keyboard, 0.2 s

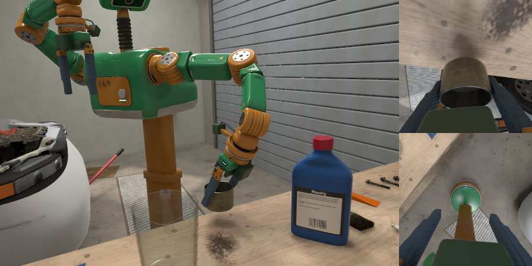R -309 43 759, 0 100 0, -89 0 45, 80. L 30 316 676, -33 87 37, -73 0 -68, 71. Camera 382, -1 22 98, 100 5 0

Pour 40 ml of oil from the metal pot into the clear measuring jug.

L> r6 x10
